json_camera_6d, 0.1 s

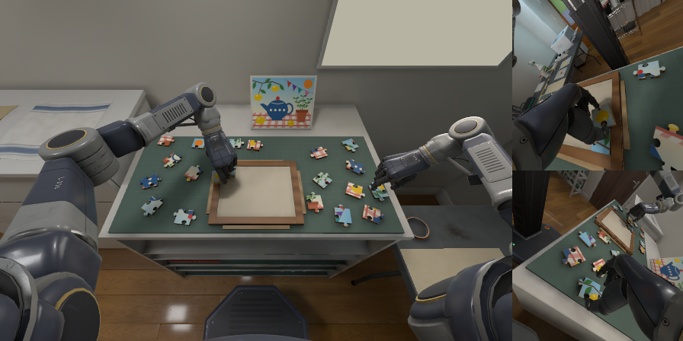R 407 53 649, -3 59 81, -100 5 -7, 33, tips 15 14 125, 15 79 125, 6 44 74, -10 40 66, -21 39 59. L -112 12 655, 2 61 79, -44 -71 55, 27, tips 15 -17 125, 15 -75 125, 6 -44 68, -10 -41 61, -21 -40 56. Base. Head 0 54. Camera 606, 0 -59 -81
{"right": {"position": [0.407, 0.053, 0.649], "rotation": [0.083, 0.807, -0.584, -0.996, 0.051, -0.072], "gripper": 0.033, "thumb": [0.015, 0.014, 0.125], "index": [0.015, 0.079, 0.125], "middle": [0.006, 0.044, 0.074], "ring": [-0.010, 0.040, 0.066], "little": [-0.021, 0.039, 0.059]}, "left": {"position": [-0.112, 0.012, 0.655], "rotation": [-0.896, 0.362, -0.257, -0.444, -0.706, 0.552], "gripper": 0.027, "thumb": [0.015, -0.017, 0.125], "index": [0.015, -0.075, 0.125], "middle": [0.006, -0.044, 0.068], "ring": [-0.010, -0.041, 0.061], "little": [-0.021, -0.040, 0.056]}, "base": [0.000, 0.000, 0.000], "head": [-0.002, 0.943]}

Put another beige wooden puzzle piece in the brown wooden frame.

{"right": {"position": [0.407, 0.053, 0.648], "rotation": [0.083, 0.807, -0.584, -0.996, 0.050, -0.071], "gripper": 0.033, "thumb": [0.015, 0.014, 0.125], "index": [0.015, 0.079, 0.125], "middle": [0.006, 0.044, 0.074], "ring": [-0.010, 0.040, 0.066], "little": [-0.021, 0.039, 0.059]}, "left": {"position": [-0.099, 0.019, 0.657], "rotation": [-0.966, 0.206, -0.153, -0.257, -0.769, 0.585], "gripper": 0.012, "thumb": [0.015, -0.021, 0.124], "index": [0.015, -0.072, 0.124], "middle": [0.006, -0.044, 0.069], "ring": [-0.010, -0.040, 0.062], "little": [-0.021, -0.040, 0.055]}, "base": [0.000, 0.000, 0.000], "head": [-0.002, 0.942]}
